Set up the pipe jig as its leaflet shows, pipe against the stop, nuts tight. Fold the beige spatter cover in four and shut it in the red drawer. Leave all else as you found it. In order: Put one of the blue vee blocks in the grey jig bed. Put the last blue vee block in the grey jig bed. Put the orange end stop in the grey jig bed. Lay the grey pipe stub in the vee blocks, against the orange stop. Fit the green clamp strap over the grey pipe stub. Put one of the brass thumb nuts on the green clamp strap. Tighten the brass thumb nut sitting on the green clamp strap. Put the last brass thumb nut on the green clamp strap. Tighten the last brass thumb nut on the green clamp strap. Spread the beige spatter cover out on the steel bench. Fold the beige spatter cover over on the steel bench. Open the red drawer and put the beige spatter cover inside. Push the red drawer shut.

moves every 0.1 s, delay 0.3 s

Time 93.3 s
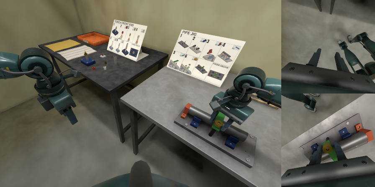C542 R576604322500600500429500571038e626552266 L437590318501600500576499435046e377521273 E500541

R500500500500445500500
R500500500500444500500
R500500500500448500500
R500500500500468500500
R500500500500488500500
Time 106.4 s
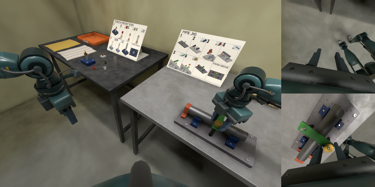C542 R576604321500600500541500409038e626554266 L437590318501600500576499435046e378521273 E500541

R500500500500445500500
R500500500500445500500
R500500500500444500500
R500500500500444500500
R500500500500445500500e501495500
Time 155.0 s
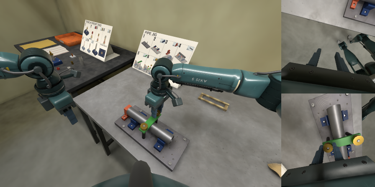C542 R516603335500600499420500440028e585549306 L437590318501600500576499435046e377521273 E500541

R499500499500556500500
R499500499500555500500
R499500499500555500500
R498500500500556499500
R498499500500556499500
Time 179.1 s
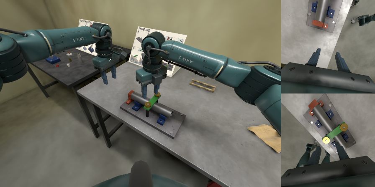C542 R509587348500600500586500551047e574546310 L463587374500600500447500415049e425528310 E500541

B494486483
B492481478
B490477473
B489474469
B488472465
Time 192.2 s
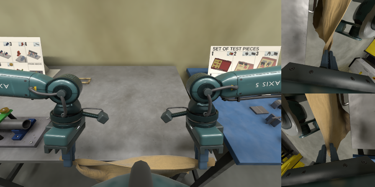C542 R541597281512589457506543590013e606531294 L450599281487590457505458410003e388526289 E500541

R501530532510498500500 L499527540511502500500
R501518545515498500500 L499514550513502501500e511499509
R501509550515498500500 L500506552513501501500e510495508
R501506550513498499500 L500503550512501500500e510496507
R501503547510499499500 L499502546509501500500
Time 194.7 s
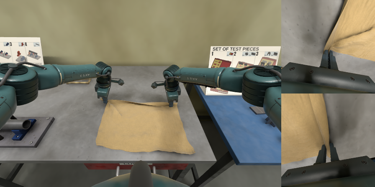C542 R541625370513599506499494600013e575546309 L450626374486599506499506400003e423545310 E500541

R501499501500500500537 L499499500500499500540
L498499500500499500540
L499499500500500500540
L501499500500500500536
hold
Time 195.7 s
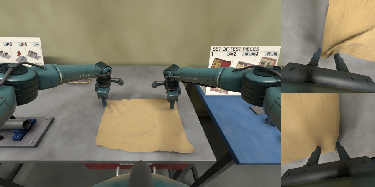C542 R541625370513599506499494600050e575546309 L450625375487599507499507400050e423545309 E500541

R500476518497501506500 L500476506496500493500
R499468524496500508500 L500469508496500491500
R499468524495500509500 L500469507496500491500
R499479516497500506500 L500478505497500494500
R500492506
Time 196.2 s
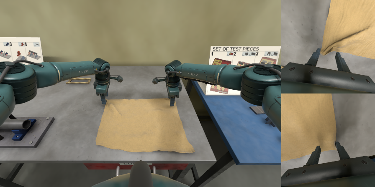C542 R541618375508600503500497600050e572545310 L450618376493600503499503400050e422542309 E500541

L501500500499500499500
R501500500500501500500
L500500500
hold
hold
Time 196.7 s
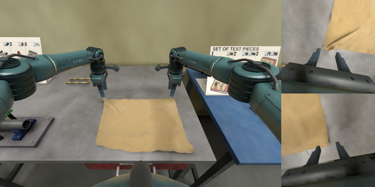C542 R541611380500600499500501600050e567544311 L450611378501600499499499400050e423541310 E500541

R501510495500499500500 L506510499500498501500
R501520490500498500500 L511520499500496501500
R503528490 L512529499500497500500
R502529492500499500500 L509530499501498500500
R500526495 L504528499
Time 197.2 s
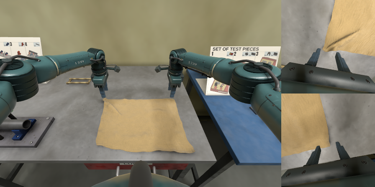C542 R541615378500600499499501600050e570546311 L453615378500600499502499400050e425543310 E500541

R500520498 L501522500
R500513500 L500514500
R500507500 L500507500
R500503500 L500504500
hold
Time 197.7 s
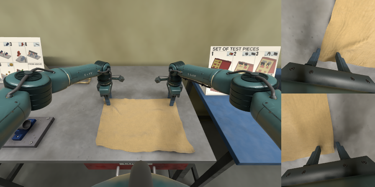C542 R541627376500600499498501600050e570552310 L455628377500600500504500400050e429551310 E500541

L500503499499500500500
hold
R500503500500500500460 L500504500499500500490
R500503500500500500460 L500503500499500500490
R500503501500500500460 L500503499499500500490
R500503501501500500490 L500503499500500500490
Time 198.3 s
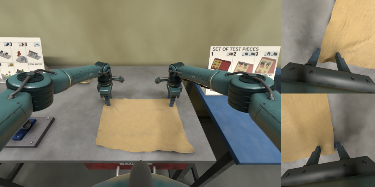C542 R541627376500600499499501600050e569552310 L455628378500600500504500400049e430551311 E500541

R500503501501500500490 L500503499500500500490
R500503500500500500490 L500503499499500500490
R500503500500500500490 L500503499499500500490
R500503501500500500492 L500503500499500500490
R500503500500500500492 L500503500499500500492
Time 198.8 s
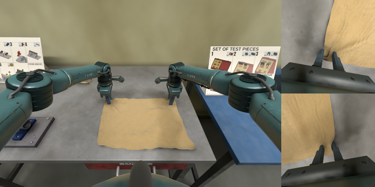C542 R541627376500600499499501600021e569552310 L455628378500600501504500400022e429551311 E500541

R500503500500500500493 L500503499500500500494
L500503499500500500495
hold
hold
hold
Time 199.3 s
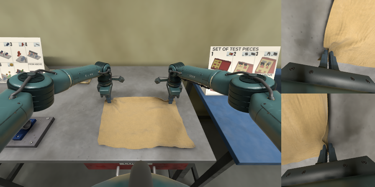C542 R541627376500600499498501600007e569552310 L455628378500600500504500400003e429551311 E500541

hold
hold
hold
hold
hold
hold
hold
hold
L500504500
hold
L500503500
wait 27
R501495493 L500495493
R501486485 L501485486
R502474478500500501495 L501473479
R502467473 L501466474
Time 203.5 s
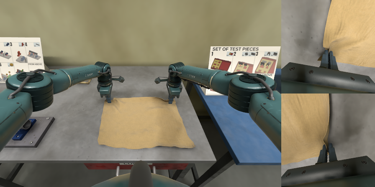C542 R541627376500600499498501600006e572551310 L455628377500600500504500400003e427550310 E500541

R502465470 L501465472
R502466470 L502466471
R502468469 L502467470
R502469467 L502468468
R501473464 L502472465
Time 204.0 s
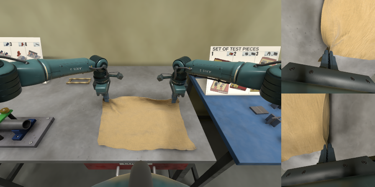C542 R542612363500600500498500600002e589539305 L456613364500600500504500400003e411536305 E500541

R502479462 L503479463
R502493460 L503493461e483488487
R502507459 L503507460e484494488
R502518460 L502518461e486505491
R502523463 L502523464e488509493
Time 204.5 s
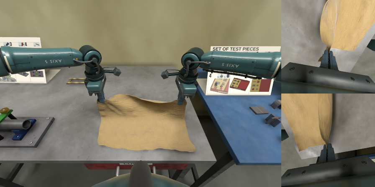C542 R544598344500600500498500600002e603532296 L457599346500600500504500400003e399527298 E500541

R502522469499500501500 L502522470e492506495
R502517477 L501517477e495506497
R501510487 L501510487
hold
hold
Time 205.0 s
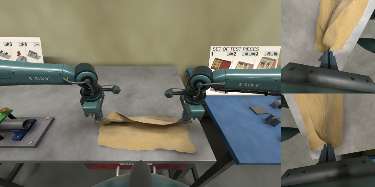C542 R545608325500600500498500600002e610535291 L458608327500600500504500400003e394530294 E500541

hold
hold
hold
R500505495 L500505497
R500511489 L500511493
R501517483 L500517490
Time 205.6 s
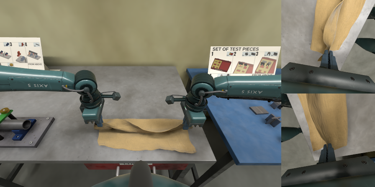C542 R545610323500600499498501600002e610536290 L458610325500600499504499400003e393531294 E500541

R502521479 L500521488
R501522478e503507497 L500522487
R500521479 L501521488
R500517482 L500518490
R501514485500500500540 L501514492500500500539e502504502
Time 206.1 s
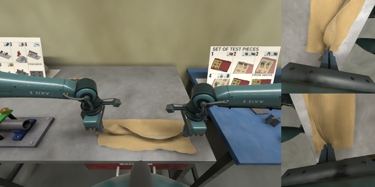C542 R545618315500600500498500600002e612540289 L458618320500600499504499400003e393535294 E500541

R501508491 L501508495
hold
hold
hold
hold
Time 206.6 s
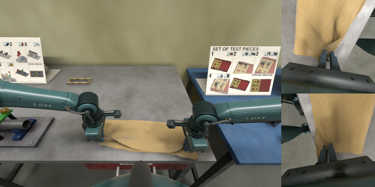C542 R546625308500600500498500600015e613542288 L458625316500600499504499400020e393538295 E500541

hold
hold
R500499499 L500499499
R500494494 L500494493
R499488488500499500500 L500486490
R495482490500494500500 L495475497
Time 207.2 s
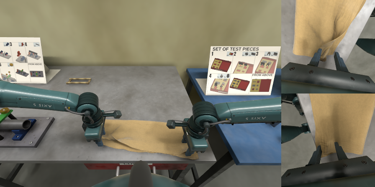C542 R546625308500600500498500600042e613542288 L458625316500600499504499400042e393538295 E500541

R491479495500489500534 L489468508501500501496
R487481502500485500500 L486471518505500502500
R484485507500482500500 L485479523509500503500
R483491509500481500500 L485487525513500503500
R482496510500482500500 L486492525516500504500e495494494
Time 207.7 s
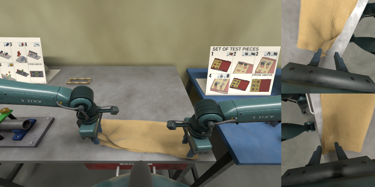C542 R543617304500600500487500599048e612538288 L455613316499600501504501400038e389532291 E500541

R482499509500482500500 L487493524518500505500e496494495
R482501509500482500500 L487494523518500505500e497495496
R482501509500482500500 L487494523518499505500e496500496
R482501509500481500500 L487493523518499505500e495502496
R482501509500481500500 L486493523518500505500e496504496
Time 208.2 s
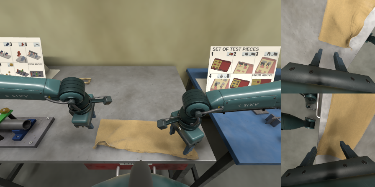C542 R534613309500600500454500589076e603537296 L448607329492596528503528404038e386528287 E500541

R482501510500482501500 L487493522517500504500e497503497
R482501509500482501500 L490494519514500504500
R482501509500482500500 L492495514511500503500
R482501509500482500500 L495497508507500502500
R482501509501481500500
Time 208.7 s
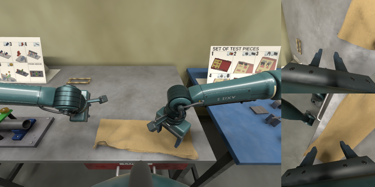C542 R524614314500600500427500568076e594537302 L441604341485581556501557418038e384530286 E500541

R482501509501481500500
R482501509500482500500
R482501510500482500500
R482501510500482500500
R482501509500482500500
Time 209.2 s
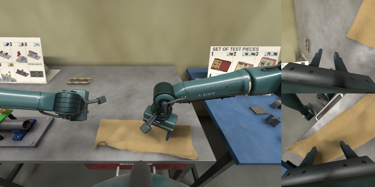C542 R514614319500600500408500539076e584538307 L439603344483576563499564423038e384531285 E500541

R483501508500482500500
R485500508501484500500
R489500506501488500500e487499503
R494500503500494500500e495496501
R498500501
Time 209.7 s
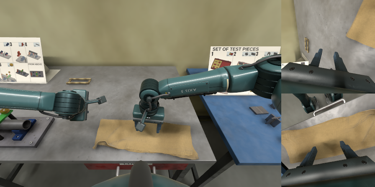C542 R504615323500600499400500506076e575539310 L439603344483576563499564423038e384531285 E500541

hold
hold
R500504498500504501500
R500509496500508501500
R501516495500509500500
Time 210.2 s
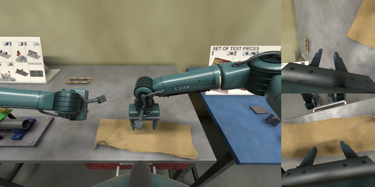C542 R502614324500600500400500498076e573538310 L439602344483576563499564423038e384530285 E500541

R500521496500507499500
R500523497500504500500
R500521499
R501515500
R500508500
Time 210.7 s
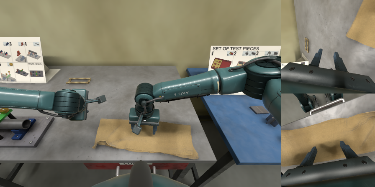C542 R502622323500600500400500510076e572543310 L439602344483576563499564423038e384530285 E500541

R500504500
hold
hold
R500504500500500500490
R500503500500500500490
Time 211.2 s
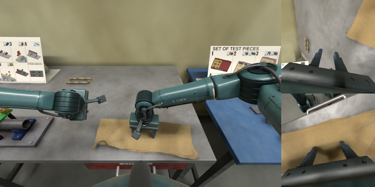C542 R502626323500600500401500511076e571545311 L439602344483576563499564423038e384530285 E500541

R500503499500500500490
R500503499500500500490
R501503499500500500490
R501503500499500500490
R501504500499500500490
R500504499500500500490
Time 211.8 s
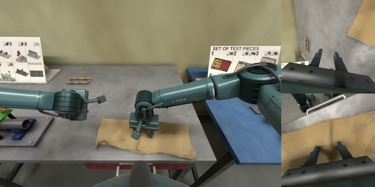C542 R502626323500600500401500511054e571545311 L439602344483576563499564423038e384530285 E500541

R500503499500500500490
R500503499500500500490
R500504499500500500490
R500504499500500500490
R501503499499500500490
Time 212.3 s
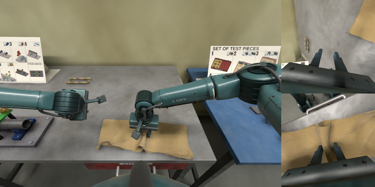C542 R502626323500600500401500511032e571545311 L439602344483576563499564423038e384530285 E500541

R501503500499500500490
R500504500500500500491
R500504499500499500494
R501504499500499500494
R501504499499500500495
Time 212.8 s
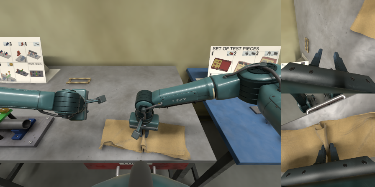C542 R502626323500600500401500511012e571545311 L439602344483576563499564423038e384530285 E500541

hold
R500504499
hold
hold
hold
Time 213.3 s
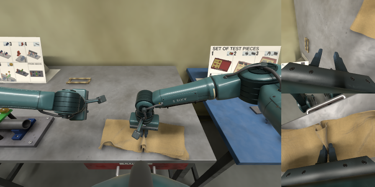C542 R502626323500600500401500511007e572545311 L439602344483576563499564423038e384530285 E500541

hold
R500494499
R500484500500500500500
R499473501
R500467500
R500465500
R500466500
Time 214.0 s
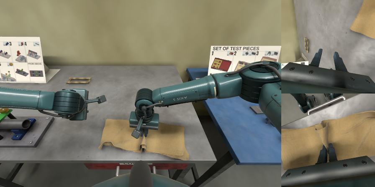C542 R502622323500600500401500511007e572541310 L439602344483576563499564423038e384530285 E500541

R499471500
R500478500
R500488501
R500496501
hold
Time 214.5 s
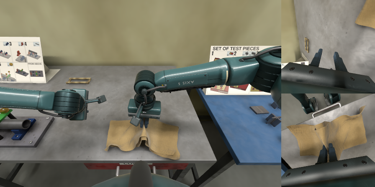C542 R502605322500600500401500510007e575533310 L439602344483576563499564423038e384530285 E500541

hold
hold
R500490501
R500480503500499499500
R500470506501497499500
R500465507500497500500e500480497
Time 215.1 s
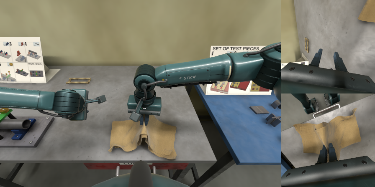C542 R502603323500600500401500510007e575532309 L439602344483576563499564423038e384530285 E500541

R500461507500497500500
R500461507500497500500
R499462507500496500500
R500463507500496500500
R500468506
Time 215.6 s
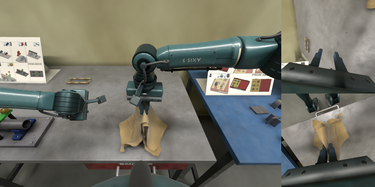C542 R502585326500600500400500506007e575523308 L439603344483576563499564423038e384531285 E500541

R500475505500498500500
R500486503
R500496501
hold
hold
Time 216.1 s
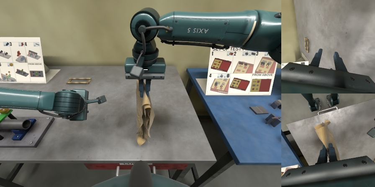C542 R502568329500600500400500500007e574517306 L439603344483576563499564423038e384531285 E500541

hold
hold
hold
hold
R499500500
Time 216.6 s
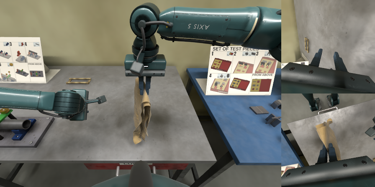C542 R502568329500600500400500500007e574517306 L439603344483576563499564423038e384531285 E500541

hold
R500500500
hold
hold
hold
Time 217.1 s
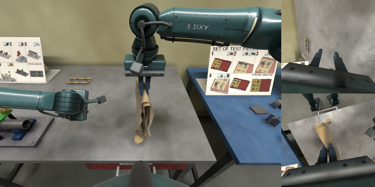C542 R502568329500600500400500500007e574517306 L439603344483576563499564423038e384531285 E500541

hold
hold
hold
hold
hold
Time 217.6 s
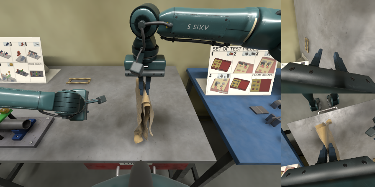C542 R502568329500600500400500500007e574517306 L439603344483576563499564423038e384531285 E500541

hold
hold
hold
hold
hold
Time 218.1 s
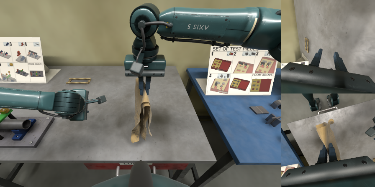C542 R502568329500600500400500500007e574517306 L439603344483576563499564423038e384531285 E500541

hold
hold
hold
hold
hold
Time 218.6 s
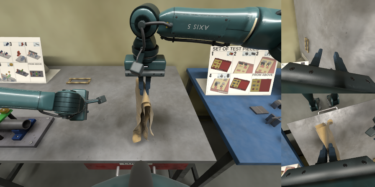C542 R502568329500600500400500500007e574517306 L439603344483576563499564423038e384531285 E500541

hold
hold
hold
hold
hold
